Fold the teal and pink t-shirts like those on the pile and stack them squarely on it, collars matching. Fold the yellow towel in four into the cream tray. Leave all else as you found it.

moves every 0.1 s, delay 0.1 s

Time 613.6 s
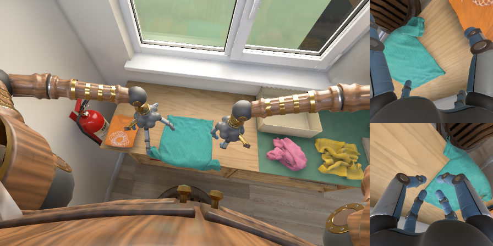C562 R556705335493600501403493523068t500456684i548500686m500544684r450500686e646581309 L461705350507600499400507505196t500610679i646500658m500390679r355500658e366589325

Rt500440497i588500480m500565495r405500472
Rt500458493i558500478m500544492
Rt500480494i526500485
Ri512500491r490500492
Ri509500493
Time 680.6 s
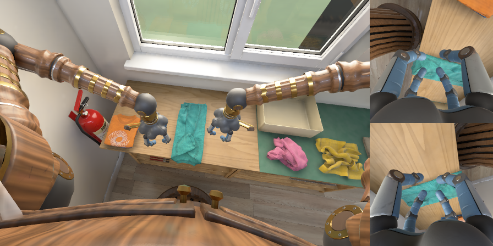C562 R549694338497600501404497472047t500463679i530500679m500530679r470500679e638569319 L471692331503600500418502557048t500538679i529500679m500470680r470500679e379572341

R493506488500496501500t500506497i486500495m500486495r514500495 L504506495500503499500t500496498i491500497m500509497r509500497
R493506488500496501500t500501500i498500500m500498500r502500500 L504506495501504499500t500501500i499500500m500501500r501500500
R493506488500496501500t500502500i497500499m500497499r503500499e496505503 L504507494501504500500t500499500i501500500m501500500r499500500
R493507488501496501500t500511496i487500493m500487493r513500493e494505504 L505508494500504500500t500490496i489500494m500511494r511500494
R493508488501497500500t500500501i503500501m500503501r497500501e494508504 L506508494500504499500t500481491i475500486m500525485r525500486
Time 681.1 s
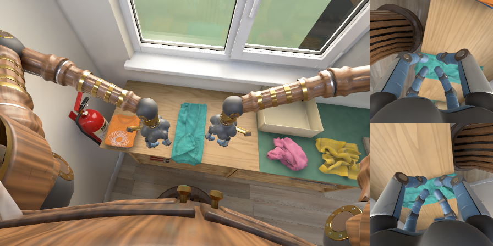C562 R545697332495600501406496465031t500472678i523500677m500523677r477500677e636573320 L473696328504600500422503563035t500529678i525500678m500475678r474500678e381576342

R492508488500497500500t500500501i500500501m500500501r500500501 L505508494500503499500t500501502i504500502m500496502r497500502
R492508489500496501500t500496503i510500505m500510505r490500505 L504509495500503499500t500504503i505500503m500495503r495500503
R492509489500496501500 L505509495500504499500t500508505i515499507m500486507r486499507
R493509489500497500500 L506509494501504500500t500503502
R493509490501497500500 L506510494501503500500i506500503
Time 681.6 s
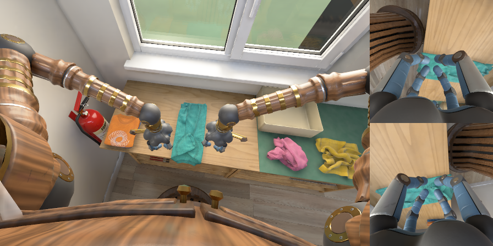C562 R541702327494600501409495459032t500473679i525500678m500525678r475500678e634578321 L476701326505600499427504568026t500525677i521500676m500479676r479500676e383580343

R492510489501496501500 L506510494500503499500
R491510489500496501500 L506510495500504499500
R492510490500497501500 L506510495500504499500
R492510491501497501500 L506511495500503499500
R493510491501497500500 L506511495500503500500
